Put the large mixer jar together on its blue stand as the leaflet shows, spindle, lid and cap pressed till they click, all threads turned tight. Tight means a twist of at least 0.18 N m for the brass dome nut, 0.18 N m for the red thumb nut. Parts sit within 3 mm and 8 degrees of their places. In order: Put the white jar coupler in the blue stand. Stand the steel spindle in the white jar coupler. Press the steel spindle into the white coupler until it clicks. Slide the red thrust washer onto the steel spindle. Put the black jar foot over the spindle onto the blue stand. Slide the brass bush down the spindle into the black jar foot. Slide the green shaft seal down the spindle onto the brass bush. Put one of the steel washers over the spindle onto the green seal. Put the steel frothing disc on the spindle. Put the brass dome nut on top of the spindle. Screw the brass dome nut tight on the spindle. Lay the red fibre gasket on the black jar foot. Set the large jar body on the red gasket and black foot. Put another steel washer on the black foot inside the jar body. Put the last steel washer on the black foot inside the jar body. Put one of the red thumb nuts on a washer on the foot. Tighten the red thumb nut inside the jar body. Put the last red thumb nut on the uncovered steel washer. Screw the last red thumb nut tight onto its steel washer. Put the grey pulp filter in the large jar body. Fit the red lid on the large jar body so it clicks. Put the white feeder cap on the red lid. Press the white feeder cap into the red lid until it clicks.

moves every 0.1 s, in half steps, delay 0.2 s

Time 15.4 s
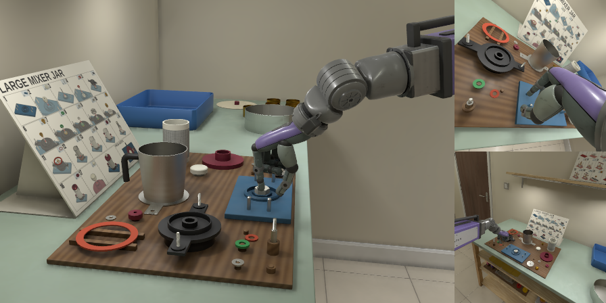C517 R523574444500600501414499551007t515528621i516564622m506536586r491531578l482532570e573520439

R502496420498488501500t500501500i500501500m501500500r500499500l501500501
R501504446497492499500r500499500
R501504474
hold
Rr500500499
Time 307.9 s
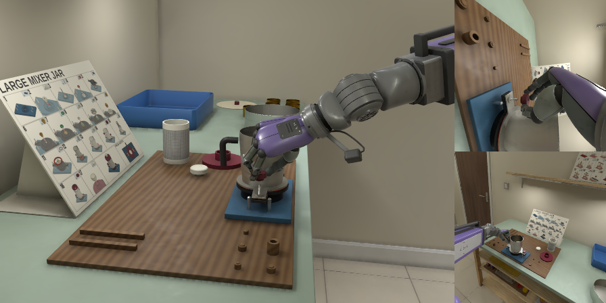C517 R519570456473579555406492466018t514529622i524564623m506560622r492528564l483531556e581524448

R502504499508508508500
hold
hold
hold
hold
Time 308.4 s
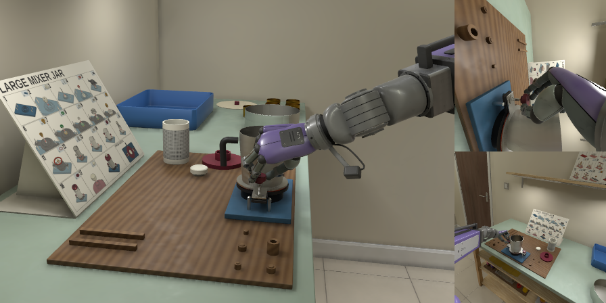C517 R519572456471573562405487472019t516529621i524565623m506561621r492528564l483531556e582529443

hold
Rt501508498
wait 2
R499500503
R500502504499500498500
hold
R501500502
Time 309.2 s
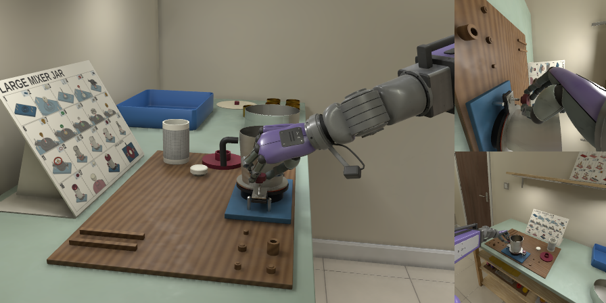C517 R519572456471573562405487472019t515529622i524565623m506561621r492528564l483531556e582529443

R501502502
R501506502
R501508502
R501506502
R501504502t503510497i499490497m500499500
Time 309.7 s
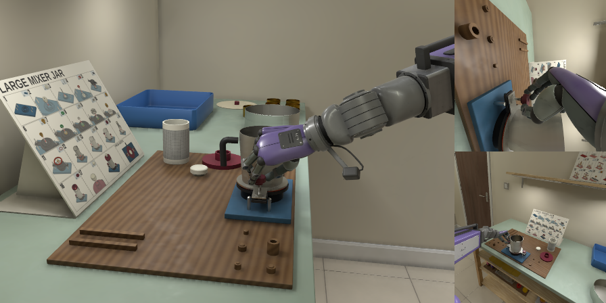C517 R519573456472573562405488472019t515529622i524565623m506561621r492528564l483531556e582530443

R501504502t504511497i498489498m500498500
Rt504513496i498489497m500497500
hold
Rt505513496i499487497m500496499
hold
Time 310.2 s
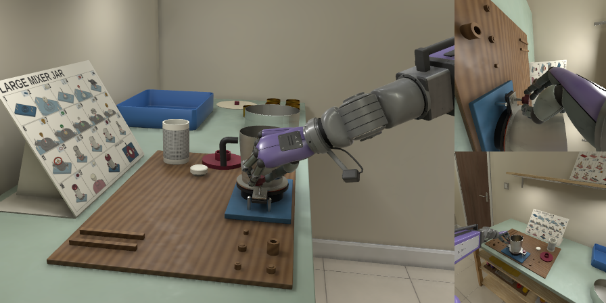C517 R519574456472573562405488472018t514530621i524564623m506561622r492528564l483531556e582530443

hold
R502498504
R502494504500502500500
R501494502503504501500
R500496500503506503500t505512496i497490497m500498499
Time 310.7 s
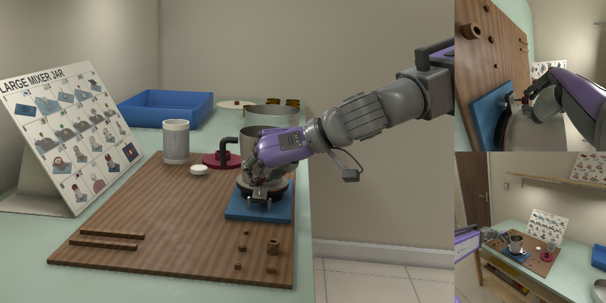C517 R519574456472573562405488472017t514529621i525563623m506561623r492528564l483531556e582530443

R503498501502506504500t504510497i498492498m500501500
R503498501502508504500
R500498500503508503500
R499498498503508503500t502509498m500497499
R502498499503510503500t502505499i498493499m500499499r500501499l501500502
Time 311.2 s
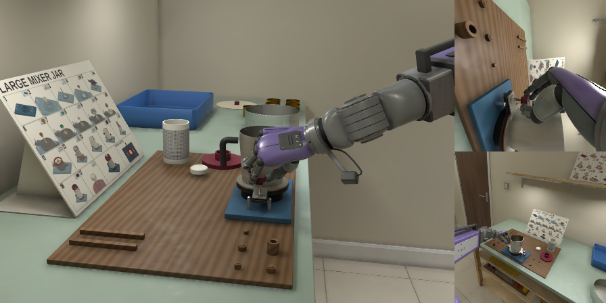C517 R519573456474571565404486477018t516529622i524564623m506560622r492528564l483531556e581531441

R501498502506510504500l501500503
R500500500506510504500t502508498i499493498m500499499
R502500499503510503500t501511497i499492498l500500501
R502498499503510503500m500498500
R500498500506512504500
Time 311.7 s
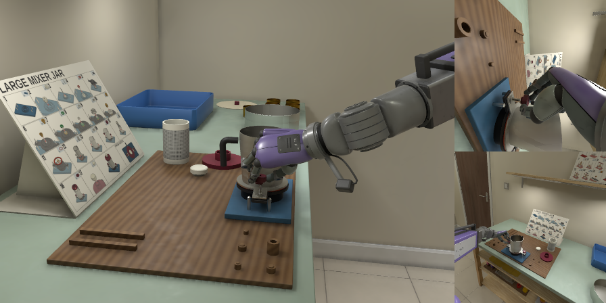C517 R519573456478568570403484485019t516528622i524563623m506560621r492529565l483531557e579533436

R500500500506512504500r500500498
R500500500506512504500l501500500
R500498500506512504500
R499498498505512502500
R499500498505512502500
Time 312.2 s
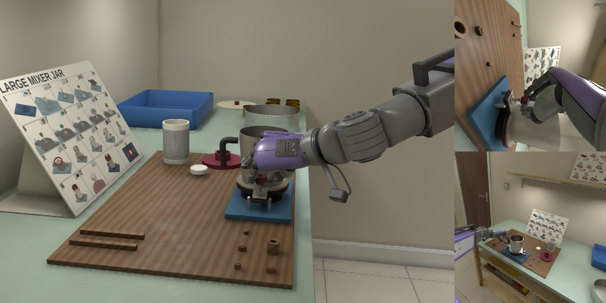C517 R519573456483563575402481494018t515528622i524563623m506560622r492529565l483531557e577535431

R500500500505512502500
hold
hold
hold
hold
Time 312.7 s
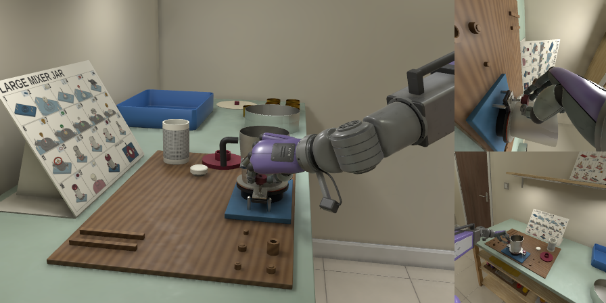C517 R519573455490560580402479503018t515528622i524563623m506560622r492529564l483531556e574537427

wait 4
R501498502499500498500
R501498502498500496500
R499498503498500496500
R499498503498500496500
R501498502498500496500
R503498501498500496500
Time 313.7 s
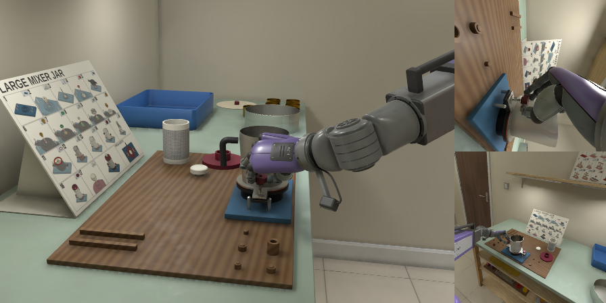C517 R519573455491560579402481503018t515528622i524563623m506560622r492529564l483531556e573537427

R501498502498500496500
hold
hold
R503502501
R503504501
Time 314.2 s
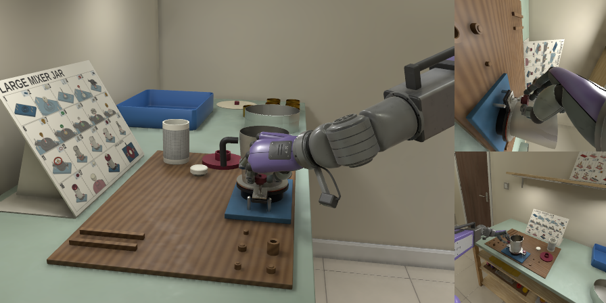C517 R519573455493562578401484503018t515528622i524563623m506560622r492529564l483531556e572535427

R501506502
R502506504
hold
hold
hold
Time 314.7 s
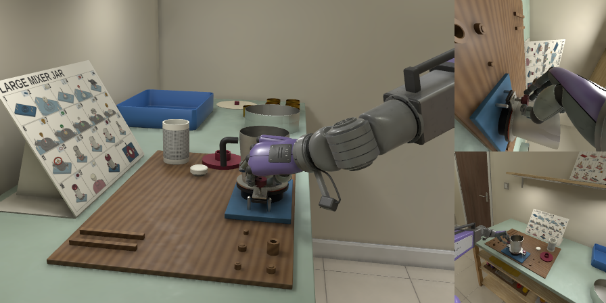C517 R519574455493562578401485503018t515528622i524563623m506560622r492529564l483531556e572537427

R501504502
R501510502
R501512502
R501510502
hold
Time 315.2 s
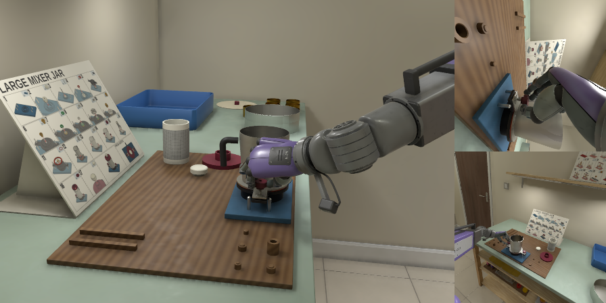C517 R519576455493562578401484503018t515528622i524563623m506560622r492529564l483531556e572538427

R501500502
hold
hold
R493500503500544500500
R485500506500588500500
R481500506500604500500t501512496i499491498m500497498
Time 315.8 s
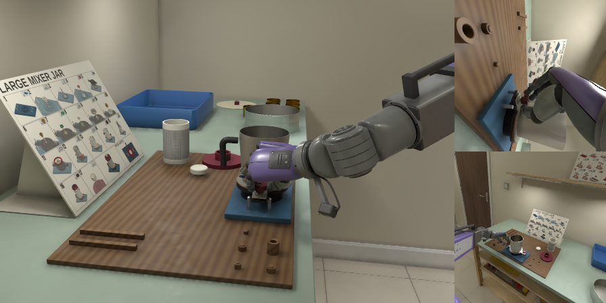C517 R519577455496562579401484507018t515528622i524563623m506560622r492529564l483531556e572539427

R486500508500596500500t501510498i499493499m500497499
R492500506501558497500t501503500i499498500m500499500r500500499
Rt501499500i500501500m500500501r500500501
R503498501500502500500m500501500r499500500
Rt501499500i500502500m500502500r500500499
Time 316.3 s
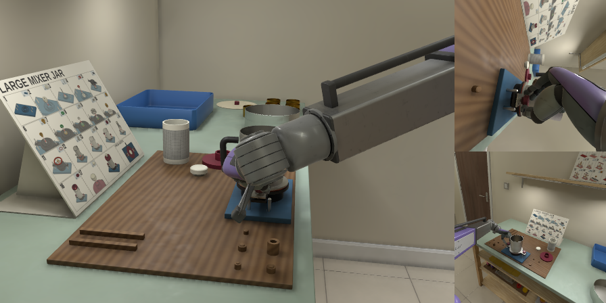C517 R517577456548562562430484570018t514528622i524562623m506560622r492529564l483531556e537541416

Rt501499500r500500499
R502500504500498500500t500497500i500503500m500504500
R503498503498490501500t500494499i500508499m500511500r500500503l500499504
R504498500495482502500t500493499i500509499m500517500r499501507l499500505
R506498499493468503500t500496500i500507499r499501505l499501510
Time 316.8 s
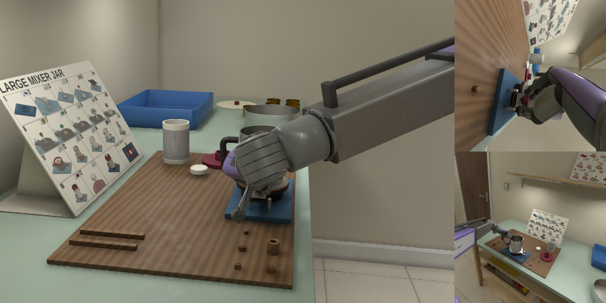C517 R517577456548562563430484569024t515525622i524566623m506562622r492529565l483531557e537541416

R509496500491454504500i500503500m500505500r499500503
R512496501486448504500m500499501r500501503l500501504
R512498503486446502500r500501503l500501502
R511498504485442500500r500501503l500501502
R511496504487442499500r500501503l500501502
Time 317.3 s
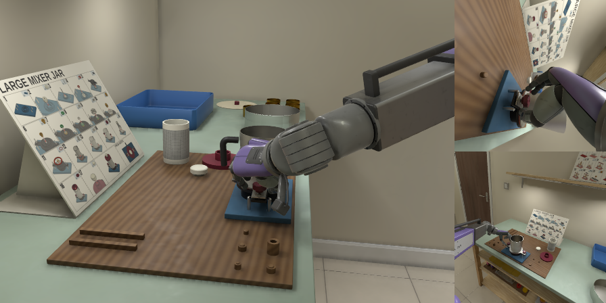C517 R518577456522568570410487541040t515520622i524574623m506576623r492530573l482532566e554537420

R511496504486444498500r500501503
R509498505485442496500l501500504
R508498508486442493500
R508498508488442492500l500500501
R507498506488442492500l500500501
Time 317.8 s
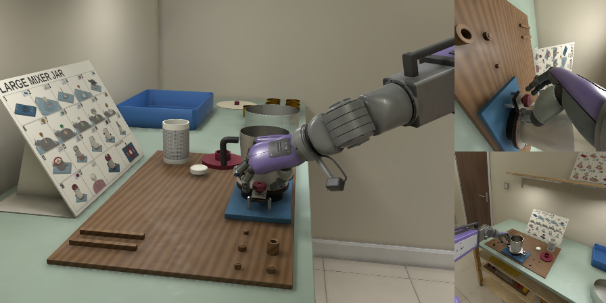C517 R519578456488577563401493489039t515520622i524574623m506575623r492532577l482533569e574532436

R508496508489442490500
R506496508491446489500
R501496508493450490500
R501496506495460493500
R501496506496472495500
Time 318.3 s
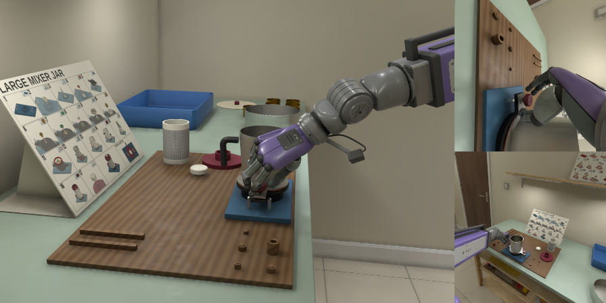C517 R520578456468584544419499442039t515520622i524574623m506575623r492532578l482532570e581527456

R502498504498486496500
hold
hold
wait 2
R499498503t500504500i500497500m501496500
Rt500507500i500494500m501492500
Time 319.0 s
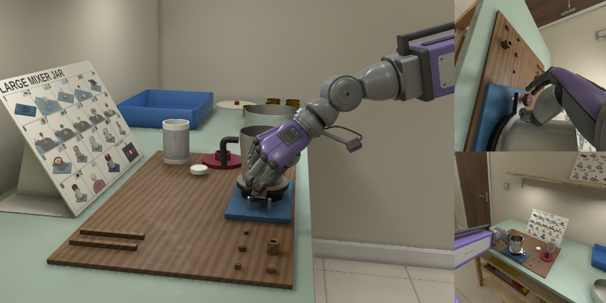C517 R520577457463586537430501428039t515520622i524574623m506575623r492532578l482532570e579526463

R499498503498502501500t500510500i500491500m500490500
Rt500504500i500496500m500494500
R502498504500500500500t500504500i500495500m500495500
Rt501503499i499499500m500497499
Rt501510497i499495499m499494497r500499497l501500498
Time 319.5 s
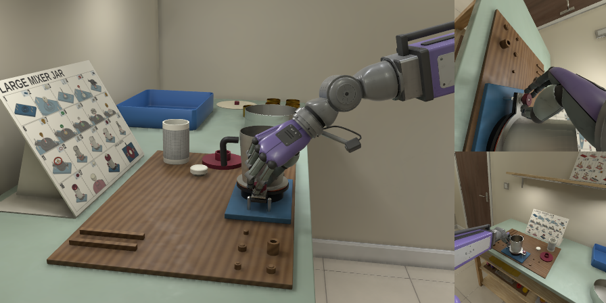C517 R519577457464586536430500429024t515527622i524567623m506567624r492532578l482532570e579526463

R501500502500504500500t502516494i498492498m499490496r500499496l501499496
R500500500500526500500t502517494i499491498r500499496l502499496
R498500496499550498500i499490498m500489496r500499496l502499496
R497500497500564500500t501516495r500499496l502500496
R495498498500576500500r500499496l501499496
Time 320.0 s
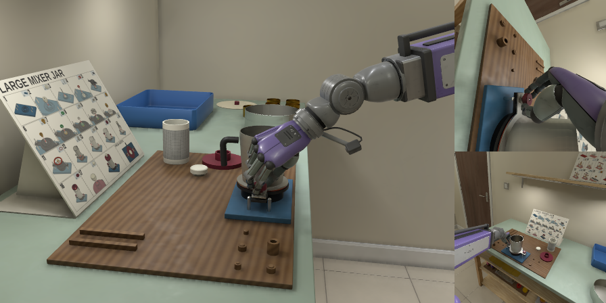C517 R520577457467586539424501435021t515530621i524566623m506566623r492531575l483531567e579526461

R493498499501588502500r500499496l501499496
R489498500503598501500t503517494r500499496l500499496
R490498502503600501500i498492498r500499496
R493498503502582499500t502510497i499496499m500495498r500500499l500500499
Rt500501500i500499500m500499500r500501502l500500502
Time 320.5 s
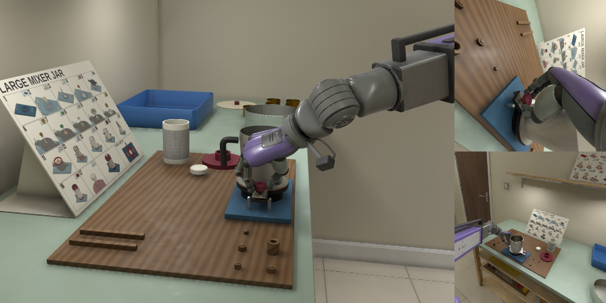C517 R519577457507586550401500512020t514529622i524565623m506565623r492529569l484530560e569526441

R503498501502490499500t499500500i500501500m500501500
R509498500502446499500t500499500i500501500m500501500
R512500501500416500500i500501500m500501500
R512500501497400499500t500499500i500501500m500501500
R512500503498402501500t501507499i499497500m500496499r499501507l499502509
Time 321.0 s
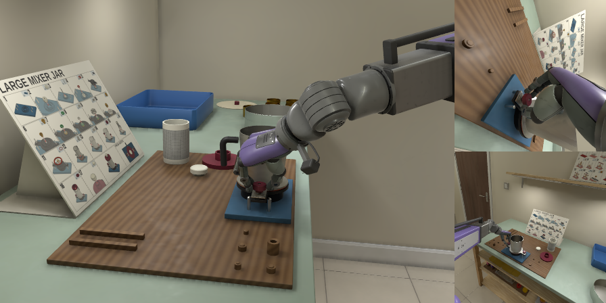C517 R519577457507586551401501513025t514527622i524567623m506567623r492530571l483530561e564526437

R509498505499420503500t502514496i499493498m500493497r499500503l500502506
R507496506498432501500t503520493i499490497m499489496r500500497l500501501
R502496505498450501500r500499496l501500496
R500496504499476503500t501518494i498490498r500499496
Rt500517494i498490498r500499496l501500496
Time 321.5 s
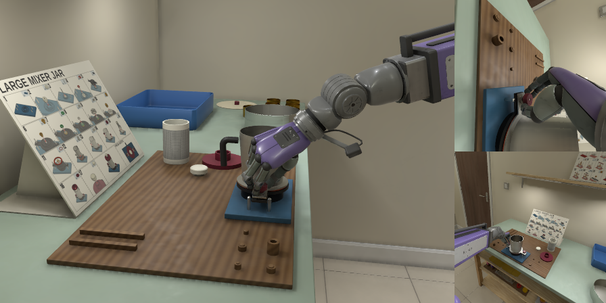C517 R520578457470586542420502440021t516530622i524566623m506566623r492530573l483531565e579526457

Rr500499496l501500496
hold
Rr500499496l500500497
R502498499500514500500
R499498498499538498500r500500496
R497498497500556500500
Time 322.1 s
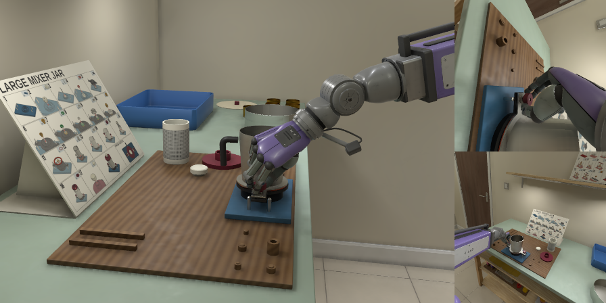C517 R519578457467586540423501436021t515530621i524566623m506566623r492529568l483531559e579526461

R495498498500570500500
R491498500501592502500
R490496502501608502500
R490496502501610502500
R493496503503588501500t501510497i499495499m500494498
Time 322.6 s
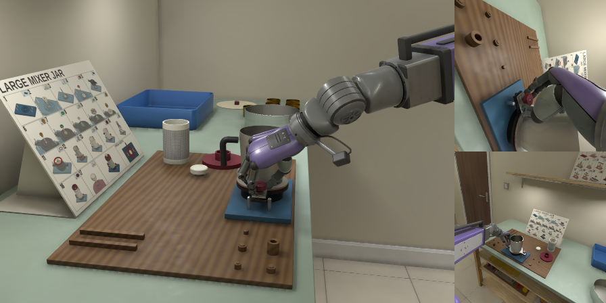C517 R519578457495586551401501488021t514530622i524565623m506566623r492528565l483531557e572526445

R497496503502544499500t500502500i500499500m500499500r500500499
R503498501501494497500t501500500i500501500m500501500r500500501
R509500500501446497500t501500500i500502500m500501500r499500500
R512500501500412500500m500501500r500500499
R513498501498396501500t499500499i500501500m500502500r500500499
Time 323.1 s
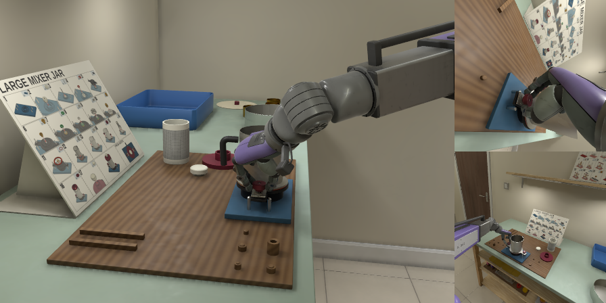C517 R518577457522586546409500542023t514528622i524566623m506567623r492528565l483531557e557527433

R514498502498396501500t501504500i500501500m501497500r500503512l499502514
R511498504498412501500t501505499i500499500m501497499
R507498506498428501500t502512497i499495499m500493498r499502507l500501508
R505498507498440501500t502517494i499492498m499491496r500499496l501500498
R502496505499466503500t501518493i499492498m499491496r500499496
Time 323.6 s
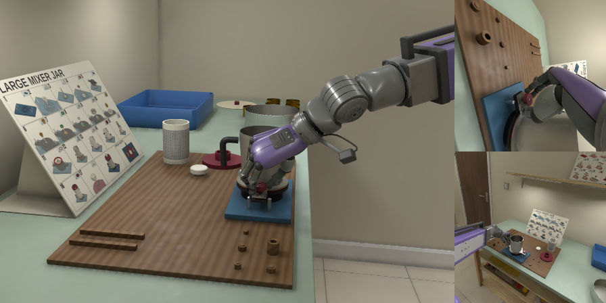C517 R520578457480586547409502459023t515529622i524568623m506567623r492530575l482532567e577526452

Rt500517494m500490496r500499496l502500496
R500498500498498501500t499513496i499493499m500492497r500499496l502500496
Rt499510497i499495499m500493498r500499496
R501498502r500499496l501499496
R501498502500506500500r500499496l500499496
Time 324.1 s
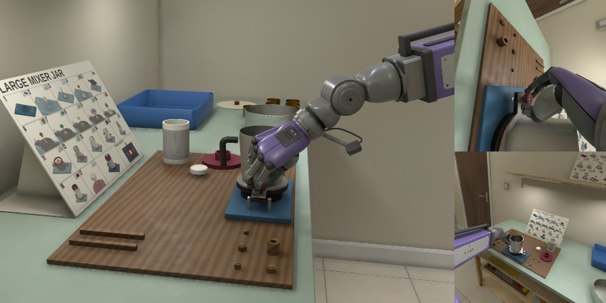C517 R520578457467586540424501435020t516531621i524567622m506566623r492530572l483532564e579526461

R500498500499530498500r500499496
R497498499499552498500r500500496l500500498
R495498498500564500500t500513496i499494499m500492497
R493498499501584502500t501515495i499493499m500491497r500500497
R491498500503604501500t501516494i499492498m500490496r500500497
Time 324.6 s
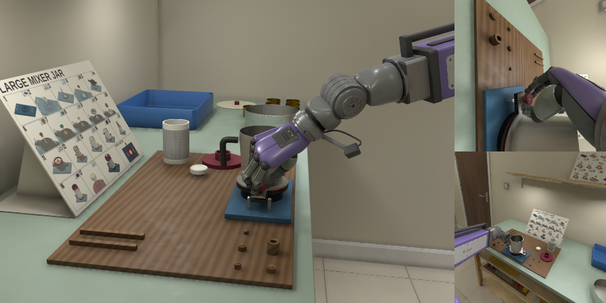C517 R520578457474586544415501447021t515531622i524567622m506566623r492528567l483531558e578526455

R489498500503610501500
R491496504503600501500t501513496i499494499m500492497r500501499
R495496504503562501500t500505498i500498500m500497499r499500500
R499498503502516499500t500501500i500501500m500501500r500500501
R505498502501464497500t500501499i500502500
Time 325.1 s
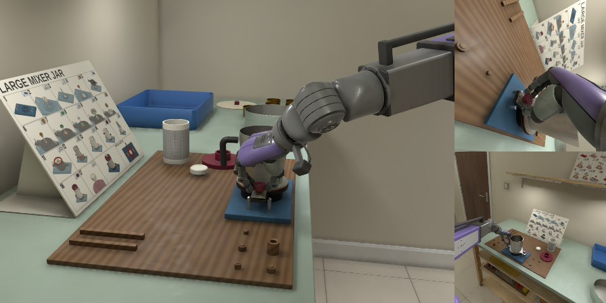C517 R519578457519586547407500538021t514530622i524566622m506566623r492528564l483531557e559527434

R509498500499422498500t500501500i500502500m500502500
R513500501500400500500t500501499i500502500m500502500
R514500502500392500500t500499499i500504500m500503500
R512498503498404501500t500494499i500506500m500505500r500500503l500500502
R509498505498422501500t500494500l500499505
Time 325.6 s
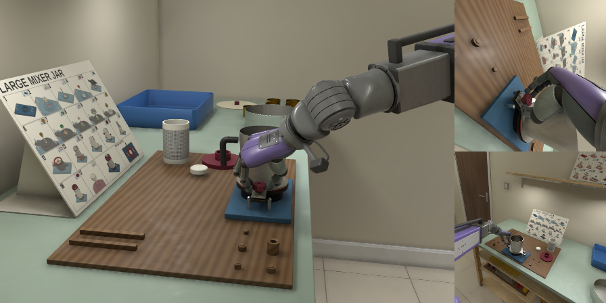C517 R519578457501586552400501500025t515528622i524568623m506568623r493528565l483531557e570526441

R507498506498434501500t500496501i500502500r499502507l499501508
R502496505497454503500r499502506l500501505
Rr499501505l500501503
R501498502498496501500r500501503l500501506
Rr500501503
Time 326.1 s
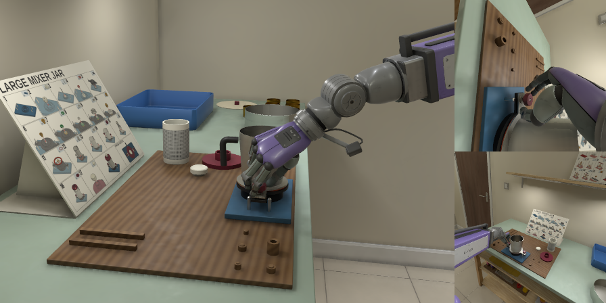C517 R520578457468586540422501437036t514523622i524573623m506573623r492530572l482531564e579526460

Rr500501503l500501505
R501498502500500500500
Rt501501500i500501500m500499500
Rt501504500i500498500m500496500
R502498504t500505500i500494500m500495500
R502498504500502500500t500505500i500491500m500495500
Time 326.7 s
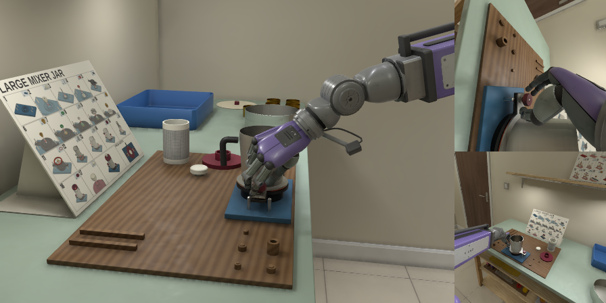C517 R519578457467586540424500435035t515523622i524574623m506572623r492531578l482532570e579526461

Rt500504500i500492500m500495500
Rt500504500i500499500m500499500
Rt500500499m500499500
Rt501507497i499497499m500496498r500500498l500500499
Rt501513496i498492499m500492497r500499496l501499497
R500500500500518500500t501513496l502499496
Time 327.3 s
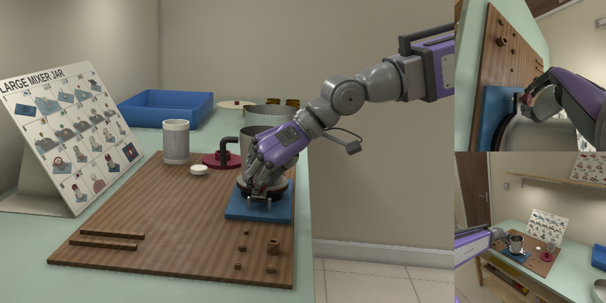C517 R520577457467586540423500436024t515529622i524568623m506568623r492531578l482532570e579526461

R499500498499544498500t501510497i499494499m500494498r500499496l502499496
R497500497500560500500t501510497i499493498m500493498r500499496l502500496
R493500499500576500500t502512496i499493498m499492497r500499496l501499496
R491500500502598499500t502514495i499492498m499491497r500499496l501499496
R490498502503610501500t502515495r500499496l500499497
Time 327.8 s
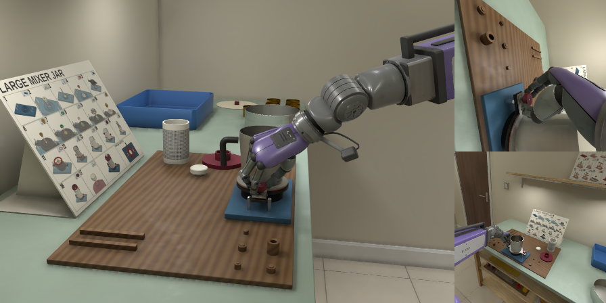C517 R519578457480586547409501459021t515530621i524566623m506566623r492530573l484531564e577526453

R489498505503608501500r500499496l500500498
R493498503502578499500t501508498i499496499m500496499r500500499
R497498503502536499500t499500500i499500500m500501500r500501502l500500502
R503498503502484499500t500500499i500501500
R509498500502436499500t500500499i500502500m500502500
